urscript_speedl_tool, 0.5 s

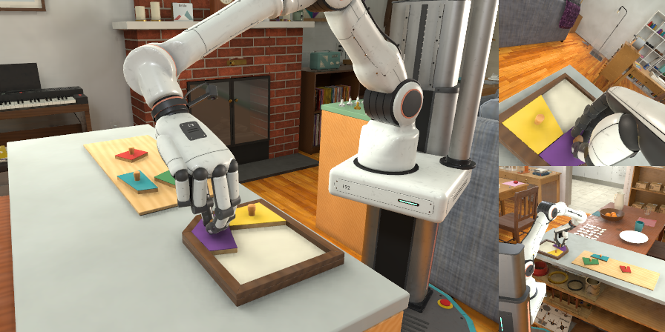R -66 324 627, 3 100 0, 62 -2 -78, 5, tips 20 52 176, 33 78 177, 8 77 177, -14 60 80, -31 60 72. Camera 369, 0 34 94, 100 1 0

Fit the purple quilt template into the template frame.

speedl(in_tool([0.001, 0.001, -0.010, 0.00, 0.00, 0.00]), a=5)
rq_move(235)
set_thumb([0.000, -0.024, 0.006])
set_index([0.001, 0.011, 0.002])
set_middle([0.000, 0.016, 0.004])
set_ring([0.000, 0.000, 0.000])
set_little([0.000, 0.000, 0.000])
